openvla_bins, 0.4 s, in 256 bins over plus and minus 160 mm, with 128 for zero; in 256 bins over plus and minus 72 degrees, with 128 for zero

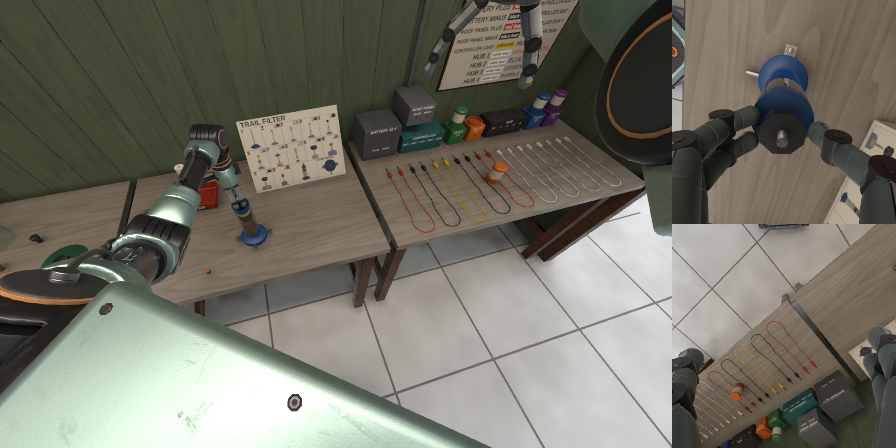R 228 -249 419, 0 59 81, -93 -30 22, 126, tips 0 -75 146, 12 74 147, -12 74 147. L -324 -83 853, 0 58 81, -46 -72 51, 39, tips 0 28 146, 12 -27 147, -12 -28 147. Base. Camera 865, 0 -58 -81

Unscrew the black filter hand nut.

128 128 128 128 128 128 255 128 128 128 128 128 128 128 128 128 128 128 128 128 126 126 29 128 119 124 128 134 125 128 134 125 128 128 128
